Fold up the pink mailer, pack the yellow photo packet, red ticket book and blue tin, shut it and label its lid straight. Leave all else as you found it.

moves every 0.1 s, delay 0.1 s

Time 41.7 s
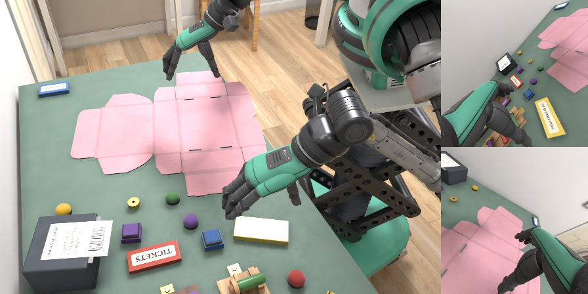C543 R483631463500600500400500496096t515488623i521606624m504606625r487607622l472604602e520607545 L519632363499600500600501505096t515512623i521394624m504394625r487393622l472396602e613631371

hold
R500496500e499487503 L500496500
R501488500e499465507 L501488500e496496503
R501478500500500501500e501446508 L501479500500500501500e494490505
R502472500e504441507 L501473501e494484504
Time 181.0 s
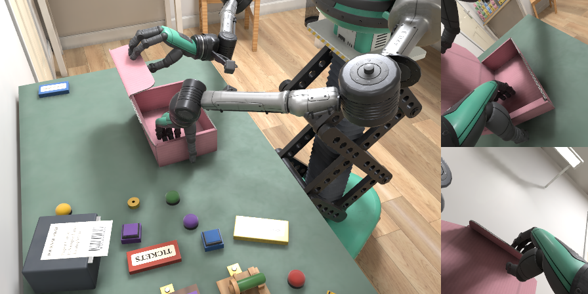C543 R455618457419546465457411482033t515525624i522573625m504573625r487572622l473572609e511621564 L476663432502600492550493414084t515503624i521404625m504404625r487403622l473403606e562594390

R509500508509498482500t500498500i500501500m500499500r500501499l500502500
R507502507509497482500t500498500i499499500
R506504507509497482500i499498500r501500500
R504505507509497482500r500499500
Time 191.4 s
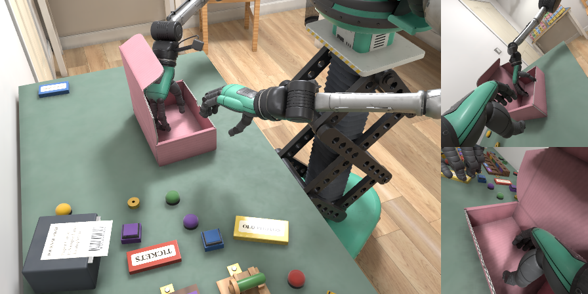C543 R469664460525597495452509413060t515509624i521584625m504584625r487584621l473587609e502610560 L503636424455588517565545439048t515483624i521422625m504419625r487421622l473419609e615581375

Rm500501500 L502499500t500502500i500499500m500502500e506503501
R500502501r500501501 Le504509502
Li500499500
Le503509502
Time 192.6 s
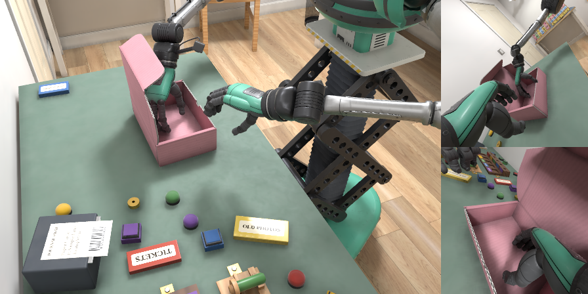C543 R468664460524597495451508413060t515509624i521584625m504585625r488584622l473587609e502610560 L503636424454587517565546440049t515485624i521421625m504421625r487421622l473419609e620595380

R501508501 L508496498501497505500t500493500i500503500m500502500e517502505
R501513501 L514492497502495508500t500498500i500502500m500502500l500502500e524483501
R501517502 L518490498503494509500t500493499i500504500m500502500e528484505
R501521502 L516492498502494509500t500502500i500501500m500501500
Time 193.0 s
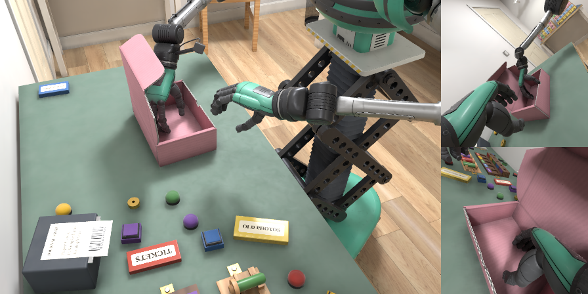C543 R468665459523597493451505413059t515509624i521584625m504582624r488582620l473587609e502611560 L508633424445582516564553445041t515480624i521424625m504424625r487423622l473421609e628592381

Rm500503502r499505502 L509497497501496505500i500499500
R502520504r498506502 Lm500499500
Rm499505503r498506503 Li500499500
Rm499506503r498507503
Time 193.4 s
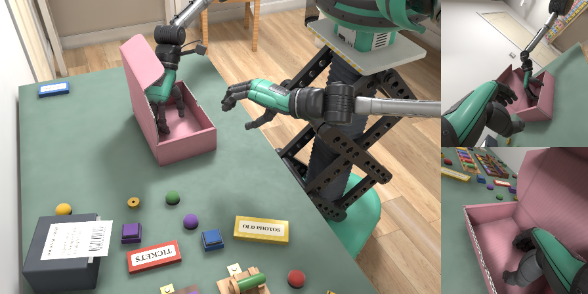C543 R468665459521597492451503413058t515509624i521584625m505580623r488581620l473587609e503611560 L511632423441579515563557447044t515482624i521424625m504424625r487423622l473421609e633594384

Rm499507503r497509503
Rm499509503r497510503
Rr497511503 L496501499
Rm499510503r497512503 L495502498
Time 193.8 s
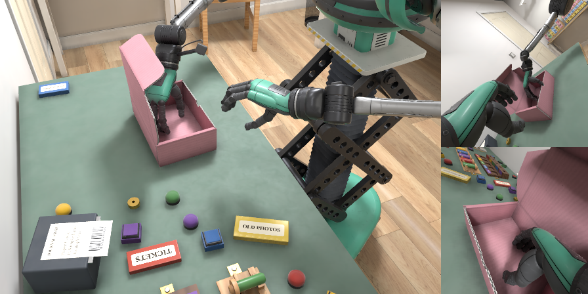C543 R468665459521598492451503413059t515509624i521584625m504581624r488581621l473587609e503611560 L511632423441579515563557447044t515483624i521424625m504423625r487423622l473421609e633594384

Rr497512502
Rm498510503r497513502 L496502498
Rm498511503r496513502
Rr496514502
Rm499512503r496514501
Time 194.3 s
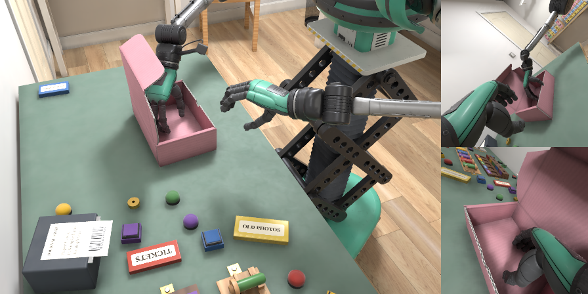C543 R468665459520598492451503413059t515509624i521584625m504582625r488582622l473587609e503611561 L510632423441579515563557447044t515483624i521424625m504423625r487423622l473421609e633594384

Rr497515501 L496500498501499500500
Rm499512502 L494498496502498501500e501502501
Rm499513502r496516501 L491495494504497503500e500503501
Rr496516500 L487492492506495504500e500505501
Rm499513502r496516500 L485489489507494505500e499508503
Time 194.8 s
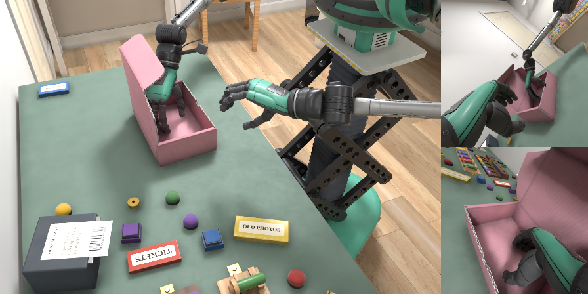C543 R468665459520598491451503413059t515509624i521584625m504583625r488583622l473587609e502612561 L509630422438577516563561451044t515483624i521424625m504423625r487423622l473421609e633595384

R500521502m499513502r496517500 L483487486509492506500e499509504
Rm499514502 L481485483510490506500e499510504
L480485479511488506500e498513505
Rr497513501 L480486475512486506500e498514505
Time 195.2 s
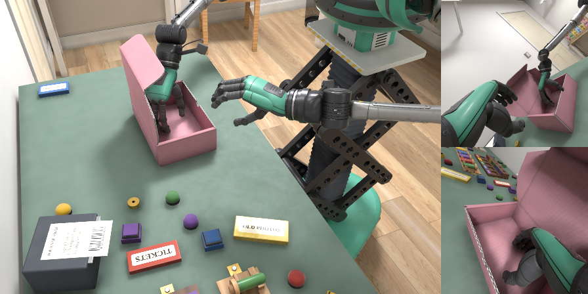C543 R468665459520598491451503413059t515509624i521584625m504583625r487588621l473587609e503611561 L503623417430569517562571467044t515483624i521424625m504423625r487423622l473421609e632599386

Rr498509501 L480488471513485505500e497515506
Rr499503501 L480491468514484504500e495516506
Rm498507502 L481493467515483502500e494517507
Rm498505502r499498501 L483499467516483500500
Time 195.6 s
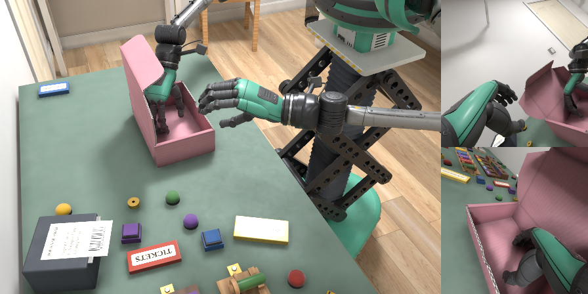C543 R468665459520598491451502413063t515509624i521584625m504590625r486598622l473587609e502612561 L496618405422561514561579494044t515483624i521424625m504423625r487423622l473421609e631605388

Rm498504503r500495502 L483505467517483497500e491519508
Rm498502503r500493502 L484512471518484494500e490520508
Rm498501503r500491502 L486516480517488492500e489518508
Rm498501502r501489501 L488519487517491490500e488517508
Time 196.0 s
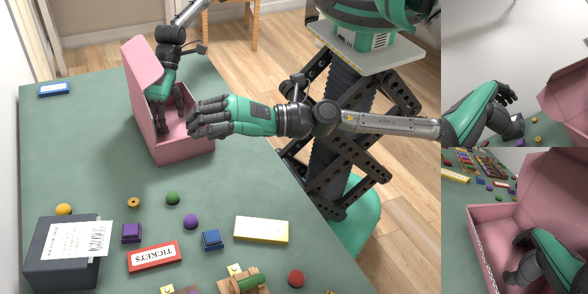C543 R468665458520598490451501413063t515509624i521584625m504589626r486597622l473587609e502612561 L491620394422562511562574526044t515483624i521424625m504423625r487423622l473421609e627612391

Rm498501502r501488501 L489521494517495489500e487516508
Rm498501502r501487501 L489523500517498487500e485516507
Rm498500502r501485500 L490523504516500486500e484513506
Rr501484500 L492524507514503484500e483511504
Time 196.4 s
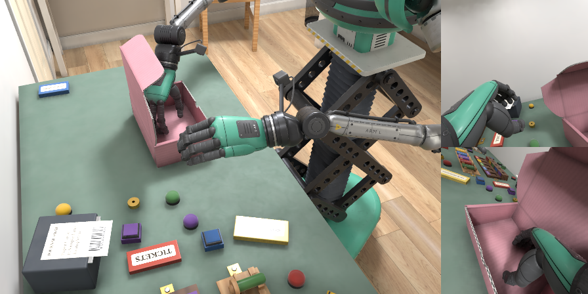C543 R467665458520598490451501413062t515509624i521584625m504587626r486593622l473587609e502612561 L487628392432570522570554546044t515483624i521424625m504423625r487423622l473421609e621618394

Rm498500502r501483499 L494521511512507484500e483508503
Rm498499502r501486498 L496517517511510485500e483507502
L497511521510512488500e484505501
Rm499497503r500501500 L499507522509514490500e485504501
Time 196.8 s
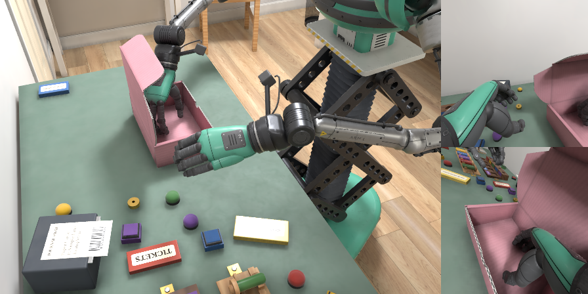C543 R467665458521597490451502413062t515509624i521584625m504588625r488576621l473587609e502612560 L487636399451577541584530545044t515483624i521424625m504423625r487423622l473421609e614621395

Rr500508501 L500502521509514493500e486503501
Rm499495503r499509501 L501499519508514494500e488502500
Rr499507501 L501499516506512495500e489501500
Rm498494503r499506501 L501498513504510497500e491501499
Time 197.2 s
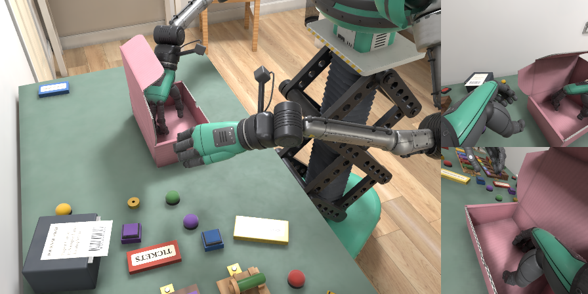C543 R467665458521597490451502413062t515509624i521584625m504588625r488581621l473587609e502612560 L488637408468575558594517530044t515483624i521424625m504423625r487423622l473421609e608622395

Rm498493503r500506501 L501498508503508498500e494500499
Rm498492503r500506501 L500499505502505499500
Rr500507500
Rm499491503r499506500
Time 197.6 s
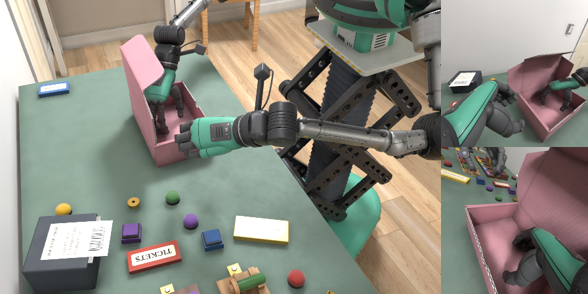C543 R467665458521597490451502413062t515509624i521584625m504588625r488583622l473587609e502612560 L489636412475574563597515521044t515483624i521424625m504423625r487423622l473421609e607622395

hold
Rm499491502
Rm499490502 L497502498500501499500
Rr500499500 L484504489503504497500
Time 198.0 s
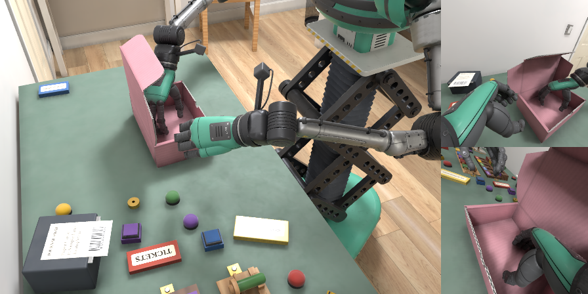C543 R467665458521597490451502413061t515509624i521584625m504587625r487588622l473587609e502612560 L489636412475574563597514521044t515483624i521424625m504423625r487423622l473421609e606622394

L466507477506507494500
Rm499489502r500498500 L454508471508509492500
Rm499488502 L454508473508509492500
Rr500498500 L463507487510505494500
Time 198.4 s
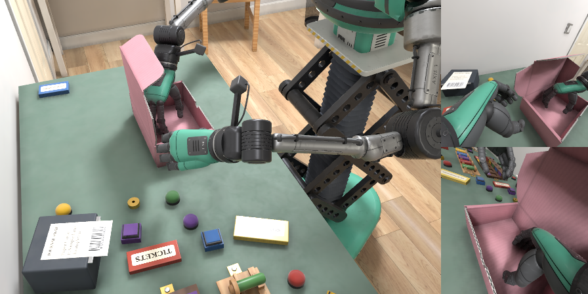C543 R467665458521597490451502413061t515509624i521584625m504586625r487587621l473587609e502612560 L477638403488569571599505512044t515483624i521424625m504423625r487423622l473421609e583619395

L474506503512500497500
Rr500498500 L488505516512495499500
Rm499489501 L500504521511492500500
Rr500499500 L514503521507491501500
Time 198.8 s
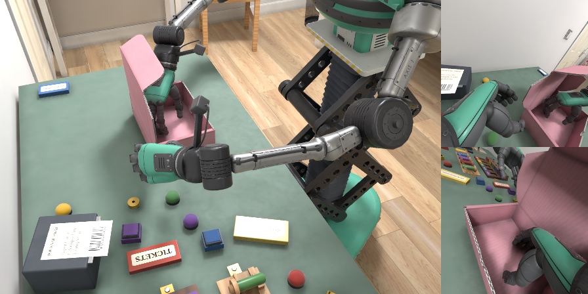C543 R467665458521597490451502413061t515509624i521584625m504586625r487585621l473587609e502612560 L469639405490557582599500512044t515483624i521424625m504423625r487423622l473421609e577620399

Rm499488501 L524502519503490500500
L525501522501488498500
L520501527502486496500
L512500531503485494500
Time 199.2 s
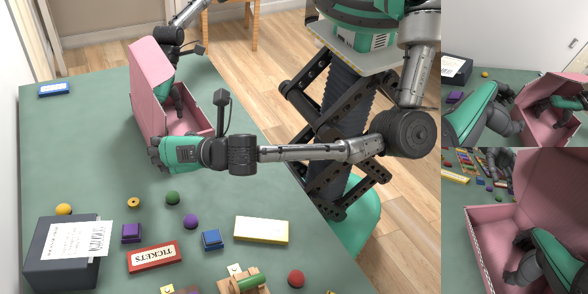C543 R467665458521597490451502413060t515509624i521584625m504584625r487583621l473587609e502612560 L477639414477554581596498528045t515483624i521421625m504424625r487423622l473421609e595626399

Rr500503501 L504498533504485493500t500502500i501501500m500497500r500498500l500498500
Rm499497502r500506501 L496496533504485492500m501496501
Rm499498503r500507501 L491497530505485491500t500502500m501496501
Rm499500503 L487496527506485490500m500499500
